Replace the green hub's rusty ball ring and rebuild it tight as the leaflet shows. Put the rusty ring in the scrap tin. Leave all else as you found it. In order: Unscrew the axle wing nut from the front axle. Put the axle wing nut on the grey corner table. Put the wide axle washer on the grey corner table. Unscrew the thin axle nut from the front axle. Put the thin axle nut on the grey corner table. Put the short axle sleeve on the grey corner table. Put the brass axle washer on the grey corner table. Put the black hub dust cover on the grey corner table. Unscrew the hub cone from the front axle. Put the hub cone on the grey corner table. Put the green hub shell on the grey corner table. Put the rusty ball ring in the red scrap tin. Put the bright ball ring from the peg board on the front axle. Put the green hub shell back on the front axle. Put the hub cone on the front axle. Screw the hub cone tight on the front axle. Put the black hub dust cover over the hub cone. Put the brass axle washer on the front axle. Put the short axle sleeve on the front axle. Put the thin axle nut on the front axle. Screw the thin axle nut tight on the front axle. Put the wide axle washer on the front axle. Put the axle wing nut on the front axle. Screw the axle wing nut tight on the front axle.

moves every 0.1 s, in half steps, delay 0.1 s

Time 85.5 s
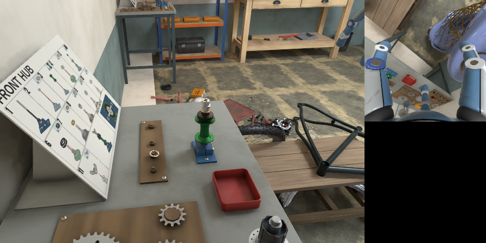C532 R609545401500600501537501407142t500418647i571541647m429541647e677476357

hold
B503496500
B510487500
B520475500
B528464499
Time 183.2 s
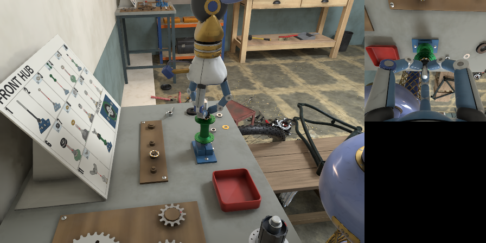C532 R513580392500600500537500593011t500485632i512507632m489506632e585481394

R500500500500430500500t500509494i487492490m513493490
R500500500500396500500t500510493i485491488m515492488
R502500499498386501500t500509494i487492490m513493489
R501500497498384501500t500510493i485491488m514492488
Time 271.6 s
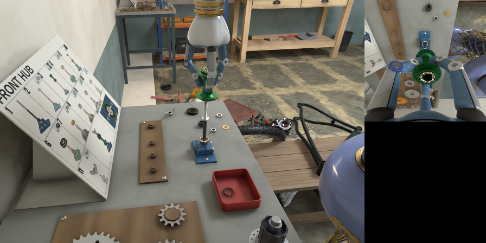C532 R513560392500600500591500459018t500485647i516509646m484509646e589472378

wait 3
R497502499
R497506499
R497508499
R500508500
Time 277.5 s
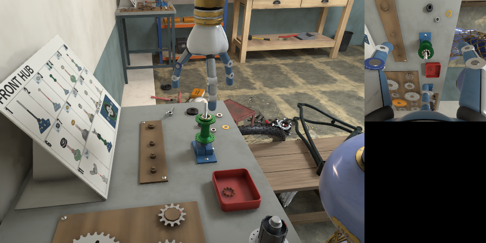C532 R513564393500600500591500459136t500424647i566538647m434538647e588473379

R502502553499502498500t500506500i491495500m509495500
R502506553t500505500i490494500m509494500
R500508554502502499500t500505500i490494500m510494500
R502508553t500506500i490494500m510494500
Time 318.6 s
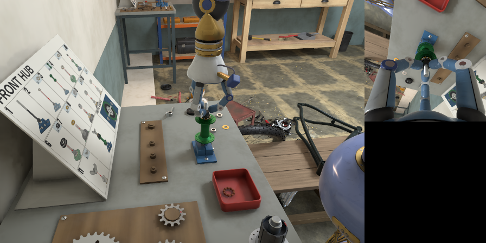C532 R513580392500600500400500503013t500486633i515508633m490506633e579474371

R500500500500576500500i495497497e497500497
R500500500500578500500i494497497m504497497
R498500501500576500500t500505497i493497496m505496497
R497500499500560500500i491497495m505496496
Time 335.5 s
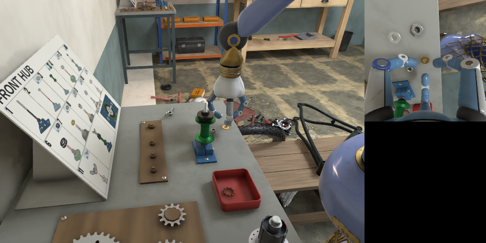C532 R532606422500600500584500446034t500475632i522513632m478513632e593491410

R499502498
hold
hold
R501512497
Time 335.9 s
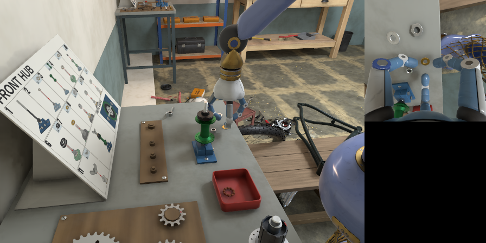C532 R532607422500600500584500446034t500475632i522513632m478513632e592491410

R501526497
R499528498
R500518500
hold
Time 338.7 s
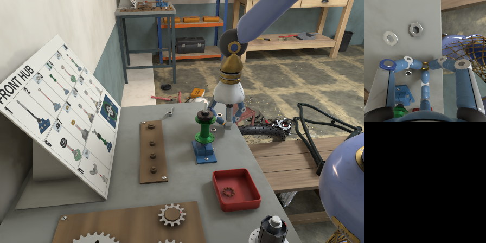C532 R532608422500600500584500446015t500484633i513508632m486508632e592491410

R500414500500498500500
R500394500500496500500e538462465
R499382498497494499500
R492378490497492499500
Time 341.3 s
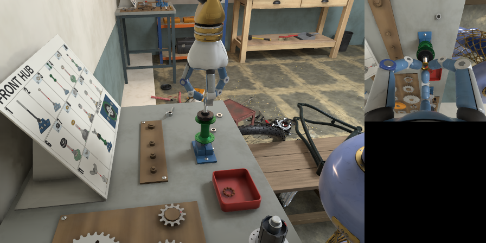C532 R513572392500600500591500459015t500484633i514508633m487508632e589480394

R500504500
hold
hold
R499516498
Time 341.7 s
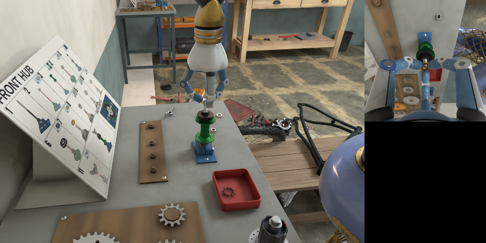C532 R513573392500600500591500459015t500484633i514508633m487508632e588480394

R502528499
R500528500
R500518500t500502498i496498497m503498498
R500508500t500501499i499499499m501499499
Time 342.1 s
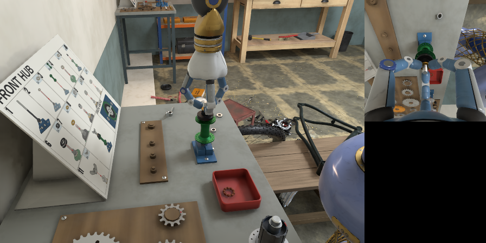C532 R513578392500600500591500459015t500484633i514508633m487509632e587481396

Rt500499500i501500500m499500500
Rt500499500i502501500m499501500
R500500500t500498500m498501500
Rt500494500i505503500m494503500
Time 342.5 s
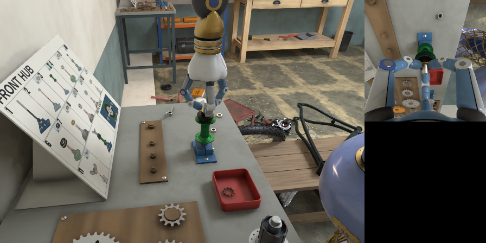C532 R513579392500600500591500459017t500483633i515508632m486509632e587482396

Rt500492500i507504500m493504500
hold
hold
hold
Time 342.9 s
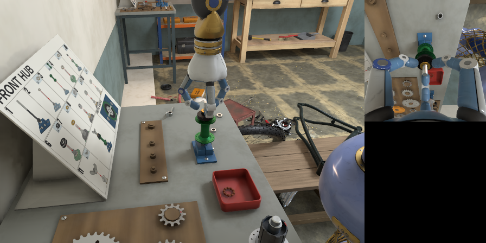C532 R513579392500600500591500459032t500476633i521512632m480512632e587482396

hold
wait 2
R500482500
R500464500
R500452500
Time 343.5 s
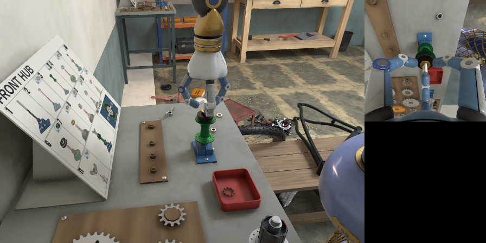C532 R513577392500600500591500458034t500475633i522512632m479513632e587481396

R502452504t500503500i498499500m502498500
R508456525t500503499i497498499m503498499
R519466553t500509496i489494494m511493494
R530494578t500501499i498499499m502499499
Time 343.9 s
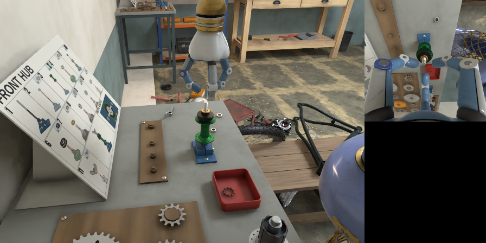C532 R514567395500600500591500459029t500478632i520511632m481511632e591478393

R534520594t500506497i491495495m508495495e527518539
R533552590t500497502i504503503m495503503
R527576571t500497502
R517598541502498499500m494503504
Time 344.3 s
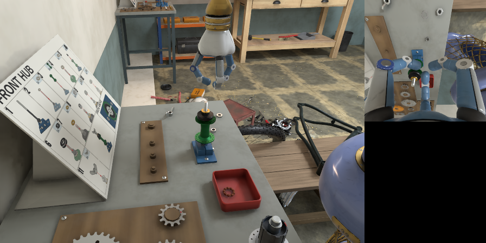C532 R521573413500600499591500458020t500481631i515509630m485509630e596482400

R508610519
R502608506i501500501
R499596498
R500572496
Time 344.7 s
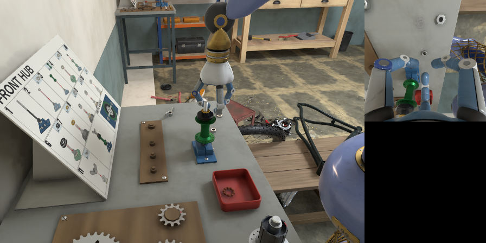C532 R522595417501600499591499459028t500478632i519511632m481511632e592490408

R501550497
R502528499
R500514500
hold
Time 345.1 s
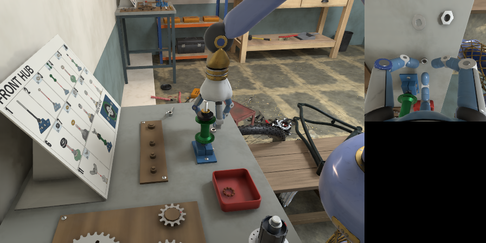C532 R522605417500600500591500459028t500478632i519511633m481511632e588494412

hold
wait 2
R498514496
R498526494
R498526496
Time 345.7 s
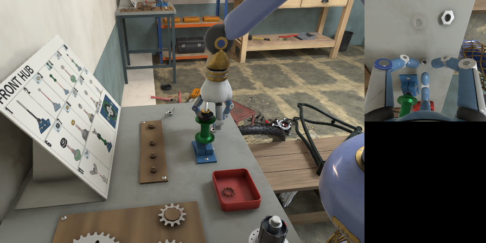C532 R522606417500600500591500459028t500478632i519511633m481511632e587495412

R501518497
hold
R500502500
hold
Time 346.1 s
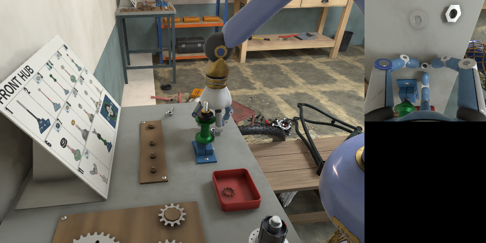C532 R522610416500600500591500459028t500478632i519511633m481511632e585497413

Rt500505500i496498500m504498500
hold
Rt500505500i496498500m504498500
Rt500504500i496497500m504498500
Rt500503500i496497500m504498500
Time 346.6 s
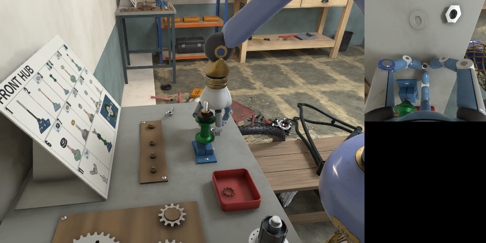C532 R522610416500600500591500459020t500483632i516509633m484509632e586497413

Rt500504500i496497500m504498500
Rt500504500i495498500m504498500
Rt500504500i495498500m504497500
Rt500502500i498499500m502499500
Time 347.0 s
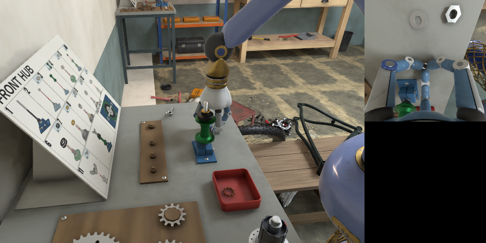C532 R522610416500600500591500459010t500487632i511506633m489507633e586497413

Rt500501498i497498497m503498497
Rt500503497i495497495m505497495
hold
hold
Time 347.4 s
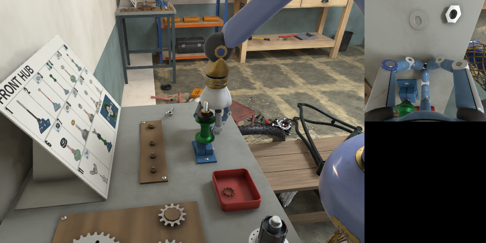C532 R522610416500600500591500459010t500487633i511506633m489506633e586497413

Rm505498497
hold
hold
R500490500
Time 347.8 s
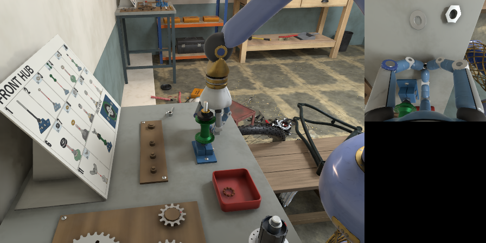C532 R522610416500600500591500459010t500487633i511506633m489506633e586497413

R500480500
R500468500e514490497
R500458500
R500434500
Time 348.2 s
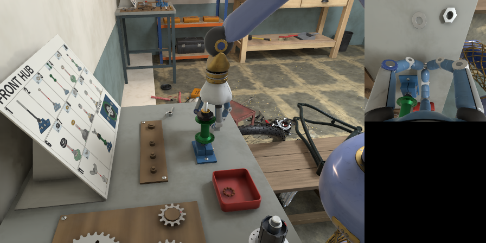C532 R522605416500600500591500459010t500487633i511506633m489506633e587495412

R498410501
R500388500
R499376498
R492376481
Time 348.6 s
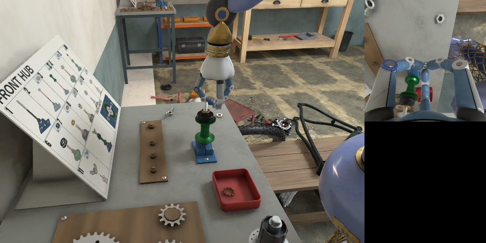C532 R522585416499600501591501459010t500487633i511506633m489507633e593487406

R484386461
R470412428e496472458
R463446405
R463484405
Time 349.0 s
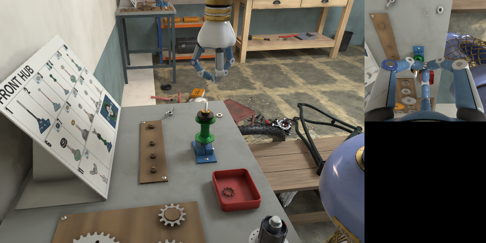C532 R518564406500600501591501459010t500487633i511506633m489507633e596479396

R472512421
R483526453
R492530481
R498524496
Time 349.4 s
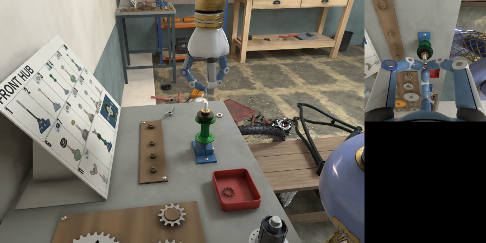C532 R513567392500600501591500459010t500487633i511506633m489507633e591478392

R500514500
hold
hold
hold
hold
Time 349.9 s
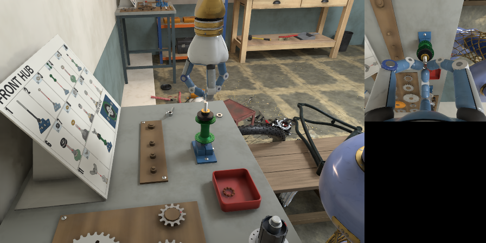C532 R513569392500600500591500459010t500487633i511506633m489507633e589479393

hold
R499502498
R499506498
R499508498
R500508500
R500510500
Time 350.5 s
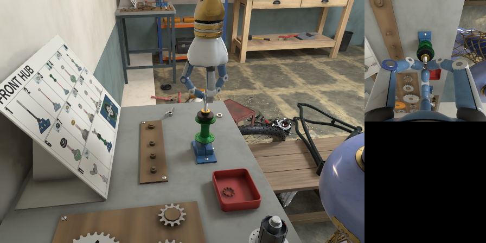C532 R513571391500600500591500459010t500487633i511506633m489507633e589479394

R500508500
R500504500
hold
Ri496497497m505497496
R500500500
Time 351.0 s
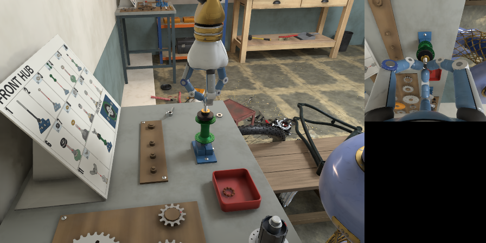C532 R513572391500600500591500459010t500487633i511506633m489507633e589480394

R500502500
R500514500
R500524500
R500524500
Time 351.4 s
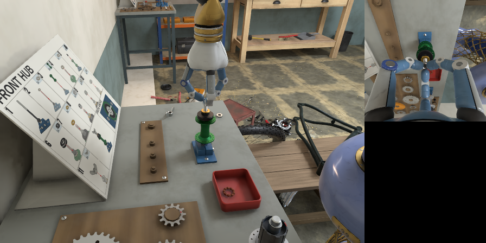C532 R513573392500600500591500459010t500487633i511506633m489507633e588480395

R500516500t500503498i497498498m504498497
R502508499t500501499i499499499m501499499
Rt500499500i501500500m499500500
Rt500498500i501501500m499501500
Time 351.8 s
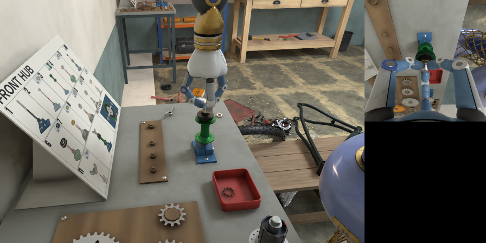C532 R513577391500600500591500459010t500487633i511506633m489507633e587481396

Rt500497500i502501500m498501500
Rt500494500i506504500m495503500
Rt500493500i507505500m493504500
Ri506504500
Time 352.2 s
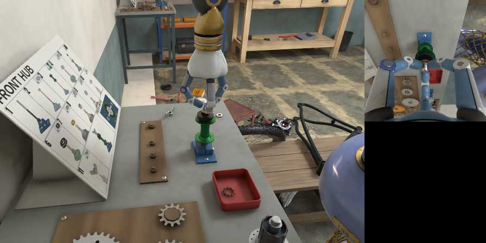C532 R513577391500600500591500459015t500483633i513507633m487508632e587481396

hold
hold
hold
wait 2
R500470500
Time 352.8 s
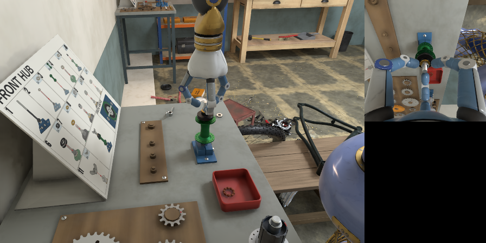C532 R513577391500600500591500459028t500478633i519511633m481511633e587481396

R502442504500504500500t500499500i501501500m499501500
R510438529500524500500
R520456559500550500500
R529482587500574500500t500499500
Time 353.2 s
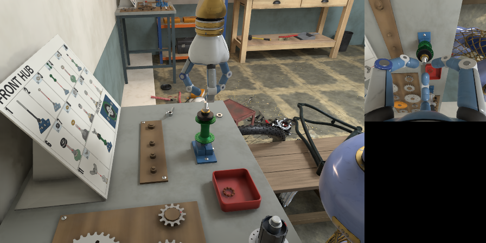C532 R514568394500600500588500453029t500477633i520512633m480512633e591478392

R535500600500588500500
R536508604500596500500
R536508598502596499500e508506514
R534510594502598499500
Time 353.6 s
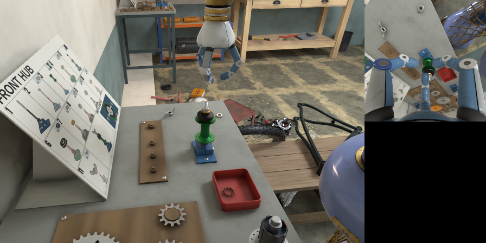C532 R520567413500600499547500412031t500477633i520512633m480512633e594477392

R534518594502598499500
R529534586502596499500
R526556574502598499500
R518586549502596499500
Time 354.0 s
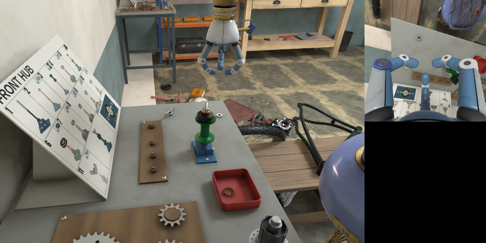C532 R527571433500600500478500402031t500477633i520512633m480512633e594480397

R511606526502590499500
R504614509503570501500
R501606502503546501500
R499584498503522501500
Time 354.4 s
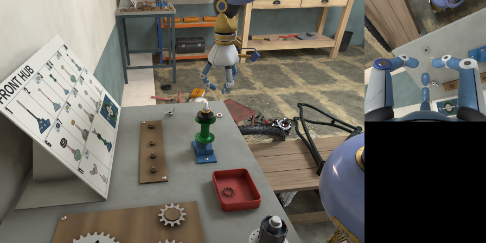C532 R529591440500600499425500434031t500477633i520512633m480512633e588486403

R498560496e488524522
R501536497e495516515
R502516499
R499506498
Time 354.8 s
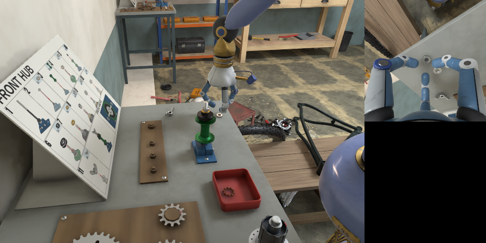C532 R529605440500600500419500442031t500477633i520512633m480512633e584491407

hold
hold
R500498500
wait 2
R498512496
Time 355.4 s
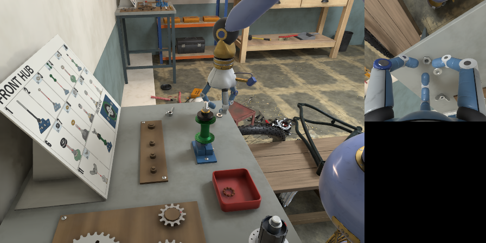C532 R529605440500600500419500442031t500477633i520512633m480512633e584491407

R500524494500498500500
R500526496
R499518498
hold
